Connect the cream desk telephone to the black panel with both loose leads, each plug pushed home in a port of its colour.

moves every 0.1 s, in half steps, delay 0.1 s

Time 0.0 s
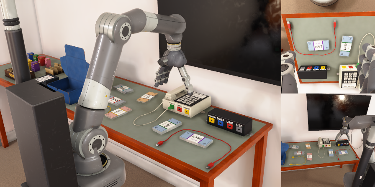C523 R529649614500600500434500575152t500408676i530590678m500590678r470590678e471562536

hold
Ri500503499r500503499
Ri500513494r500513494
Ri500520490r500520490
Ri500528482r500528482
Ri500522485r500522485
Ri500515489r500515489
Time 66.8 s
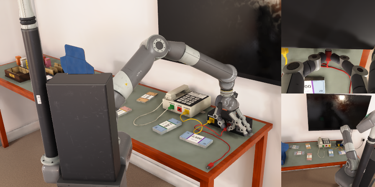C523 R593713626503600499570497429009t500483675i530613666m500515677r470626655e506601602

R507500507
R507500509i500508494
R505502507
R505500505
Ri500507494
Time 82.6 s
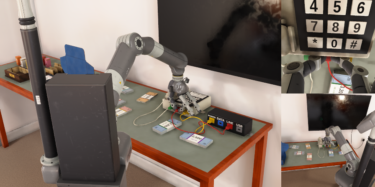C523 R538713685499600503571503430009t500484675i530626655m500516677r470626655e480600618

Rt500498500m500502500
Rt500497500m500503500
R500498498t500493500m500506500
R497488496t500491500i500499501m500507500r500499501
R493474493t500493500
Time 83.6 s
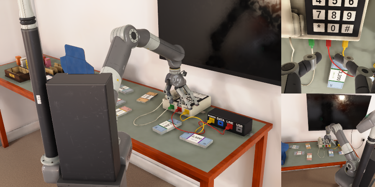C523 R533697680500600502571501430030t500472675i530625657m500526678r470625656e472585610

R478428475496500501500
R483446482
R491468491
R495486497
hold
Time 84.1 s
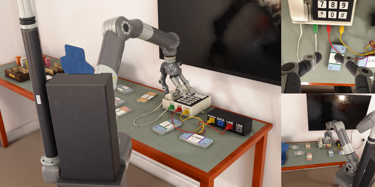C523 R528682675500600501571500430030t500472675i530625657m500526678r470625657e468578604

R500500500
hold
hold
hold
hold
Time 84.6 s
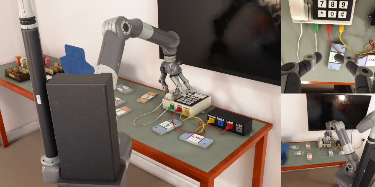C523 R528682675500600500571500430030t500472675i530625657m500526678r470625657e468579604

hold
hold
hold
hold
hold
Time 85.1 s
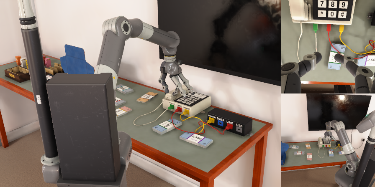C523 R528682675500600500571500430030t500472675i530625657m500526678r470625657e468579604

done
